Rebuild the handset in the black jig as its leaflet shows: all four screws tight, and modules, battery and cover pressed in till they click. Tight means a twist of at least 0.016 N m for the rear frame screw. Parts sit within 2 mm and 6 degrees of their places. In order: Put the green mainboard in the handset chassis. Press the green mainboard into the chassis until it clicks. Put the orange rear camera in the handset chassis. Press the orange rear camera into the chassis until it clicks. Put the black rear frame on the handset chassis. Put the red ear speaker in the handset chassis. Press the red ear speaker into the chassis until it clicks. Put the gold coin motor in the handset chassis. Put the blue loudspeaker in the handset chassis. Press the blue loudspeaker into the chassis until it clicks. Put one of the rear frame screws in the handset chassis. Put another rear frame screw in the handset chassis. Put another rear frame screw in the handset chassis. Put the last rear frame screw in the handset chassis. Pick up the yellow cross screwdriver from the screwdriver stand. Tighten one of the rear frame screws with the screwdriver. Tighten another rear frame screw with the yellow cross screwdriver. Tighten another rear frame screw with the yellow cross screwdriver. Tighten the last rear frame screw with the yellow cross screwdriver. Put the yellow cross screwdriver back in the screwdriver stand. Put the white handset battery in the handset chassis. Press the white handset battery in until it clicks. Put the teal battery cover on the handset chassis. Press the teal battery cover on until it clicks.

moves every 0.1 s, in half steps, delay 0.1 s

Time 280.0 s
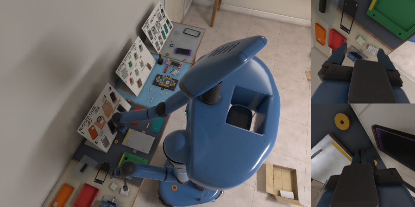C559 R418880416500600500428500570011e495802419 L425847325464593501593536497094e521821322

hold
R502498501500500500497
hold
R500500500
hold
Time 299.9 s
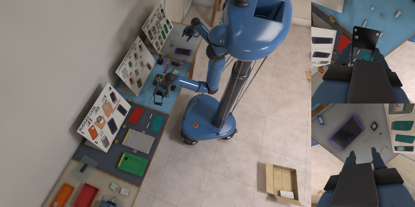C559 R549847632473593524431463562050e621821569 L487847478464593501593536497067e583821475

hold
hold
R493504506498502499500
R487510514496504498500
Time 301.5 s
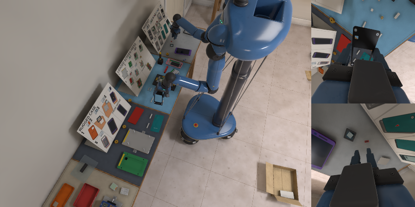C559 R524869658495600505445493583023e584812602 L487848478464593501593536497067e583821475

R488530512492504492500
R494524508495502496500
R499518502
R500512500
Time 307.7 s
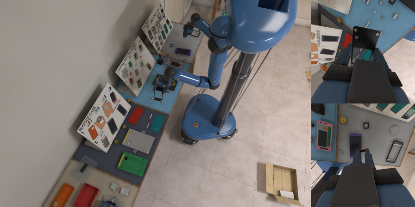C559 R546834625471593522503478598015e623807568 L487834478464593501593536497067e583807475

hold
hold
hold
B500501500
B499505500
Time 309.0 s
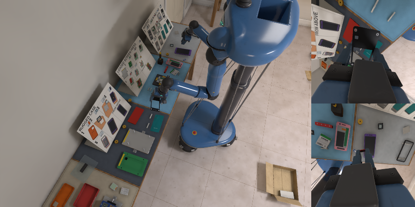C559 R540834599471593522504479598015e617807542 L481834452464593501593536497067e577807448

B493552500
B492552500
B492552500
B493551500
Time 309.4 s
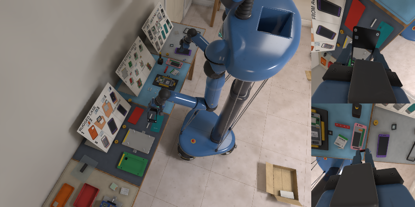C559 R534834576472593522504478598015e611807519 L475834428464593502593536497067e571807426

B493549499
B493545499
B494540500
B495535500
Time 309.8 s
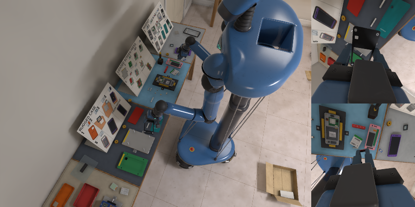C559 R530834558472593522504478598015e608807504 L471834411464593502593536497067e567807410

B496529500
B497523500
B498516500
B499509500
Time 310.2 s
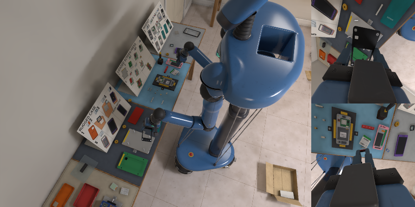C559 R527833546472593522504478597015e604807490 L468834399464593502593536497067e564807397

hold
hold
hold
hold
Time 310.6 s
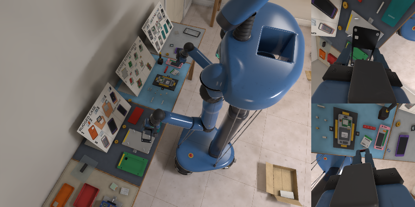C559 R527834546471593522504479598015e604807488 L468834398464593501593536496067e564807395

hold
hold
R493506497498502499500
R484514497496504498500
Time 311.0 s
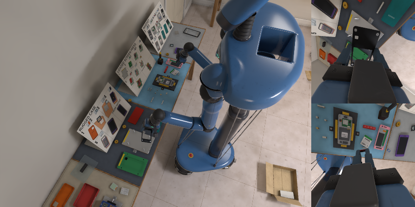C559 R526834545472593522505479598015e604807488 L467834398464593502593536497067e564807395

R473522497494506498500
R465530496494508499500
R456536492492512499500
R448544488490514498500
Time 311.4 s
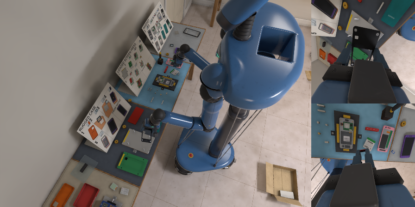C559 R518841544475595519511484598015e598808493 L468834398464593501593536496067e564807395

R438552488487516494500
R431558488485518494500
R429560487484518491500
R432560486486518487500
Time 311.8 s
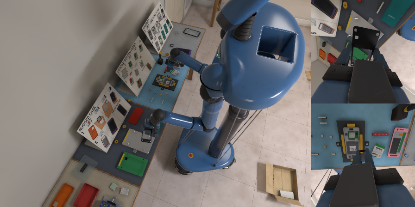C559 R504853541482598512523493597015e585807500 L468834398464593501593536497067e564807395

R440558487487516485500
R450554489488514488500
R459548489490512489500
R469542491492510488500
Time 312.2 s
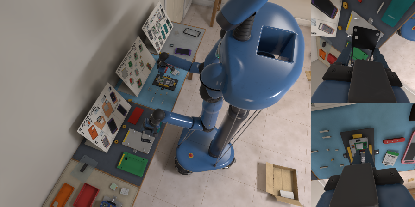C559 R492866538494600504534498594015e570804505 L467834398464593501593536496067e564807395

R478536495493506491500
R486528496494504493500
R494520499497502497500
R498514499
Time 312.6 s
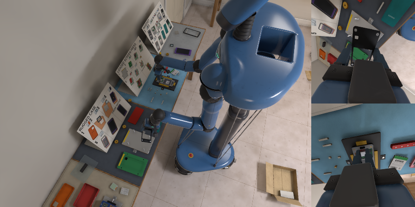C559 R489873538500600500537500593015e562801508 L467834398464593501593536496067e564807395

R500508500
R500502500
hold
hold
hold
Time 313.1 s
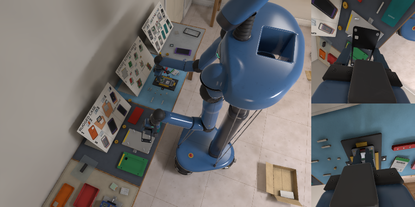C559 R489874538500600500537500593015e562801508 L468834398464593501593536497067e564807395

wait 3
R500502500
R500504500
R500504500
R501504498
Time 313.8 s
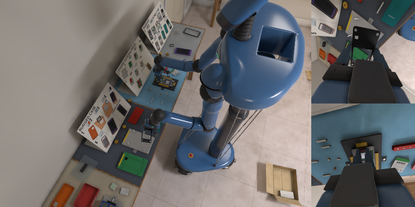C559 R489874538500600500537500593015e562801508 L468834398464593501593536497067e564807395

R501504498
R500504500
R500504500
hold
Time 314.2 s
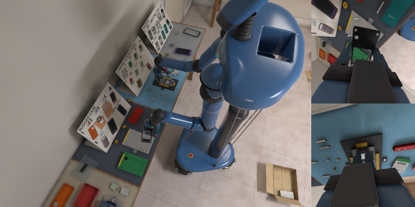C559 R489875537500600500537500593015e562801508 L468834398464593501593536497067e564807395

hold
R500502500
R500500500
hold
hold
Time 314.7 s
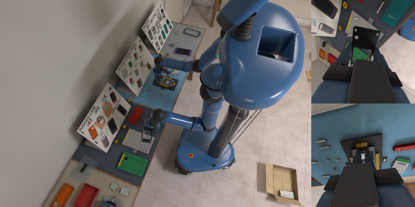C559 R489875537500600500537500593015e562801508 L468834398464593501593536497067e564807395

R499500502
hold
R498502499
hold
R500502500
hold
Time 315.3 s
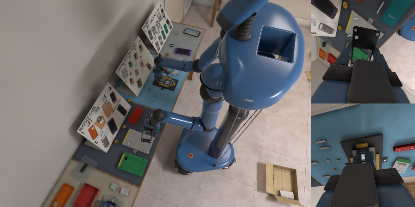C559 R488876537500600500537500593015e561800508 L467834398464593501593536497067e564807395

hold
R500500500501500498510
R500500500501500498504
R500500500500500500500
hold
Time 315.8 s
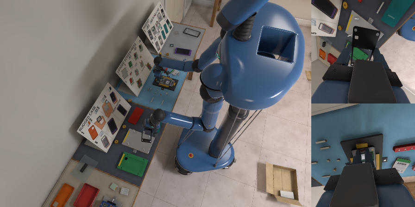C559 R488876538501600501537499593022e561800508 L468834398464593501593536496067e564807395

R500498500
R500494500
R500492500500500500481
hold
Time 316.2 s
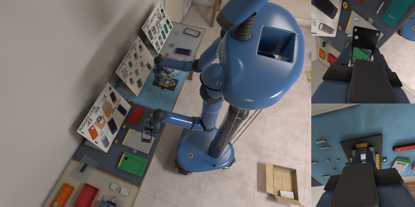C559 R488875538500600500537500593019e561800508 L468834398464593501593536497067e564807395

hold
hold
R500500500
R500504500
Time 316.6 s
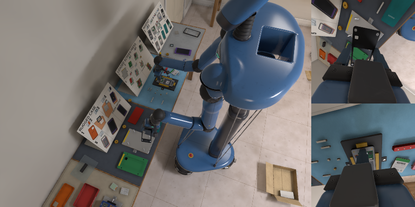C559 R488875538500600500537500593000e561800508 L468834398464593501593536497067e564807395

R500508500
R500510500
R500512500
R500516500
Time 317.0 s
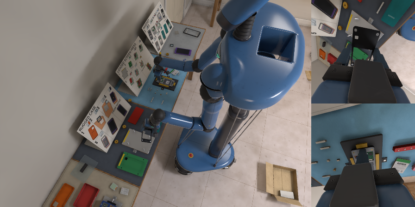C559 R488876538500600500537500593000e561800509 L468834398464593502593536497067e564807395

R502516501
R502518501
hold
hold
R503512499
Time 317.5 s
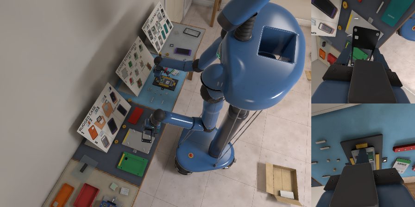C559 R488876538500600500537500593000e561800509 L468834398463593502593537497067e564807395

R503504499
R501492498
R502480496500498500500
R500472485502494505500
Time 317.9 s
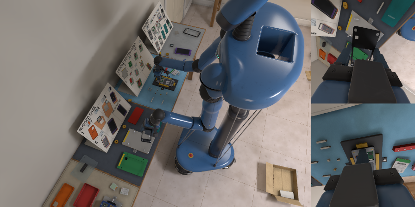C559 R488875538500600500537500593000e561801508 L467834398464593501593536496067e564807395

R501472472503490508500
R503474458503484508500
R500476445501478507517
R499482432501474503500
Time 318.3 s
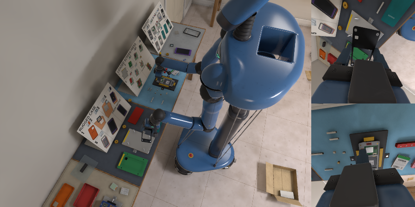C559 R488868529494600502525500597000e568803503 L468834398464593501593536497067e564807395

R501490422502470501500
R504502417500466500500
R505514417501466498500
R503518427500472496500
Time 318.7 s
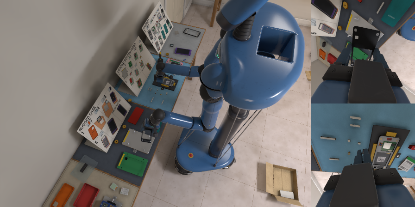C559 R489868511494600502501498600017e572805498 L467834398464593501593536497067e564807395

R504518441499478493500
R504518456497482492500
R503518469497486492500
R501516483
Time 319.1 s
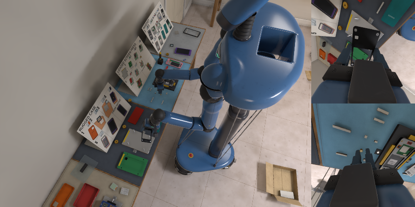C559 R490872501499600500488500599017e570805497 L468834398464593501593536497067e564807395

R501514494501498498500
hold
R500504500
R500502500
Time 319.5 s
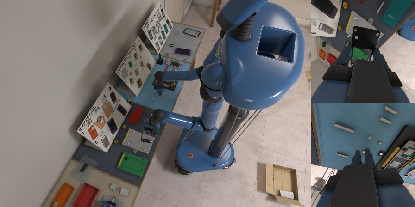C559 R490874500500600500486500599017e569804496 L468834398464593501593536497067e564807395

hold
hold
R502502501
R502506501
R500512500
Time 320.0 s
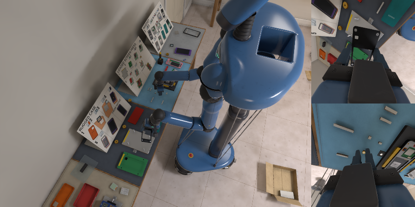C559 R490875500500600500486500599017e569804496 L467834398464593501593536497067e564807395

R500514500
R500512500
R500508500
hold
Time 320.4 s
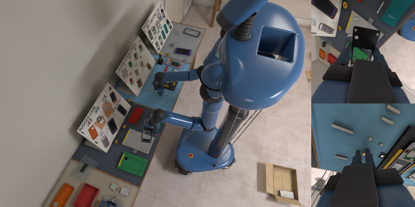C559 R490878500500600500486500599017e568804496 L467834398464593501593536497067e564807395

hold
R502500501498500499491
hold
hold
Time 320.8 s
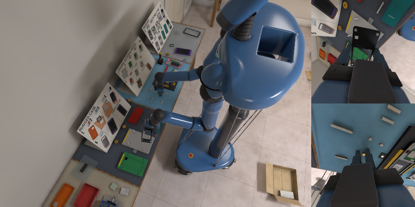C559 R490878500500600500486500599017e568804496 L468834398464593501593536497067e564807395

hold
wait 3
R500500500500500500497
hold
hold
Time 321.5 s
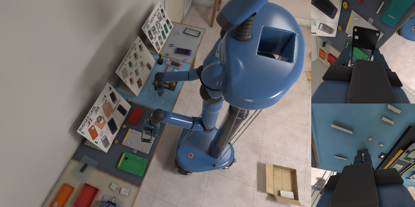C559 R490878500501600500486501599008e568804496 L468834398464593501593536497067e564807395

R500494500
R500486500
R500480500
R502474501
R508472508501504503500
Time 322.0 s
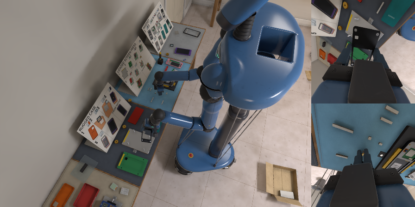C559 R490875500500600500486501599008e569804496 L467834398464593501593536497067e564807395

R515472515500510504500
R524474526499516506500
R531476533500522504500
R543480543501528503500
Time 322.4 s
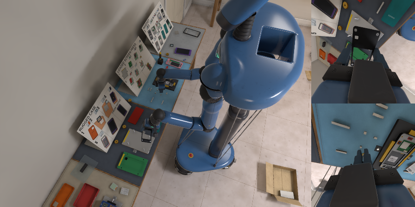C559 R494869504497600500495500600008e576806497 L467834398464593502593536497067e564807395

R548488551500532500500
R551502553500534500500
R552512551500534500500
R548518545499530497500
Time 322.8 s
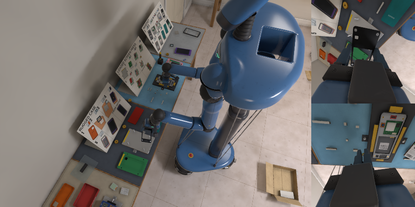C559 R505867515496600501519500598008e586807497 L468834398464593502593536497067e564807395

R538518538500524496500
R527518527501516494500
R521518518498512495500
R511516509499506497500
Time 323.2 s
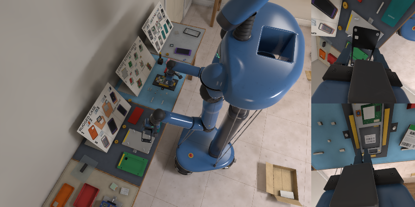C559 R512871522499600500535500594008e588807497 L468834398464593501593536497067e564807395

R503514503
R500508500
hold
R500502500
